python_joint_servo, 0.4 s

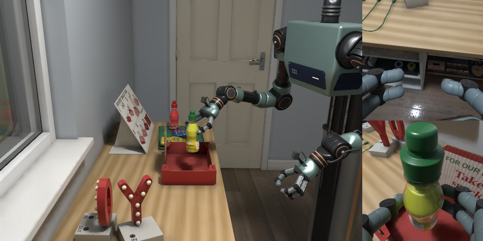R joints -17 19 124 33 -51 73, 497 -212 958, 76 35 -56, 42 -91 0, 46, tips 0 -32 145, 12 32 147, -12 31 147. L joints -49 5 132 11 -34 77, 332 221 878, 75 -12 -65, -19 -98 -4, 44, tips 0 31 129, 12 -30 130, -12 -30 131. Torso joints 783. Base. Camera 949 1136 1485, -27 -91 -32, -96 28 1
right.servo_j([-0.293, 0.326, 2.161, 0.584, -0.889, 1.267])
right.gripper.move(0.046)
right.move_thumb(0.000, -0.032, 0.145)
right.move_index(0.012, 0.032, 0.147)
right.move_middle(-0.012, 0.031, 0.147)
left.servo_j([-0.859, 0.095, 2.306, 0.197, -0.593, 1.347])
left.gripper.move(0.044)
left.move_thumb(0.000, 0.031, 0.129)
left.move_index(0.012, -0.030, 0.130)
left.move_middle(-0.012, -0.030, 0.131)
torso.move(0.783)
base.move(0.000, 0.000, 0.000)

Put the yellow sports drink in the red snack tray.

right.servo_j([-0.090, 0.057, 1.941, 0.468, -0.949, 1.094])
right.gripper.move(0.031)
right.move_thumb(0.000, -0.004, 0.136)
right.move_index(0.012, 0.008, 0.140)
right.move_middle(-0.012, 0.008, 0.140)
left.servo_j([-0.861, 0.091, 2.307, 0.197, -0.592, 1.343])
left.move_thumb(0.000, 0.031, 0.130)
left.move_index(0.012, -0.029, 0.131)
